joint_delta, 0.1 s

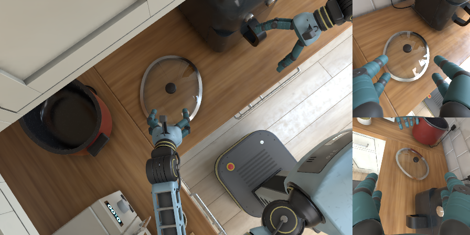R joints 48 37 -22 123 85 -87 54, 442 -60 303, 25 74 -63, 93 1 37, 112, tips 19 -66 131, 19 66 131, -19 66 131, -19 -66 131. L joints 69 97 -68 125 -73 45 -102, 468 288 212, 53 -48 -69, -60 -80 9, 78, tips 19 47 131, 19 -48 131, -19 -48 131, -19 48 131. Torso joints 774. Camera 336 348 1096, 13 -8 -99, -61 -80 -1

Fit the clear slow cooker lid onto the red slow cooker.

R500500500500501500500500 L449399455431457386424490t500494500i500504500m500504500r500496500
